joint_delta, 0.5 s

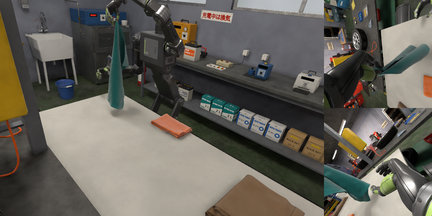R joints -15 13 13 116 91 -45 18, 422 -172 993, 27 96 -4, 96 -27 3, 46, tips 15 16 124, 21 77 125, 4 78 126, -12 79 122, -27 81 110. L joints 137 9 -89 66 98 -105 -1, 465 67 1399, 11 61 -78, -73 59 35, 0, tips 15 -46 122, 21 -54 125, 4 -55 124, -12 -50 122, -27 -52 109. Torso joints 475. Base. Camera 1216 1194 1549, -65 -59 -47, -70 71 8

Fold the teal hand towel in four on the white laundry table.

R500500500500500500501499t500500500i500501500r500500500l500500500 L518452443454531481367500t506466477i498523488m500509495r500500500 B500500500
